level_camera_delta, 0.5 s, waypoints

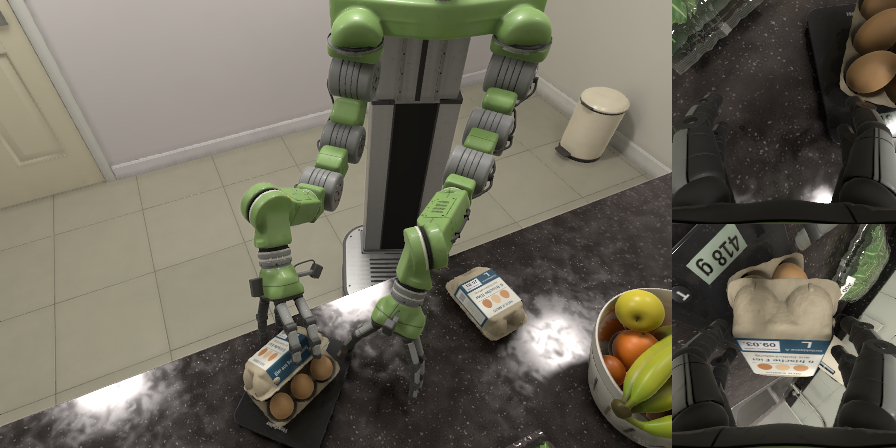R -96 751 368, 13 71 -69, 55 -63 -54, 120, tips 18 -67 147, 18 69 147, -18 65 147, -18 -67 147. L 73 808 347, -30 80 -52, -86 0 50, 126, tips 18 74 146, 18 -74 147, -18 -74 147, -18 74 147. Camera 860, -1 75 66, 100 1 0

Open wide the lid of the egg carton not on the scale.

R500502500511500511506t500493500i500505500m500509499r500493500 L510489506t501499500
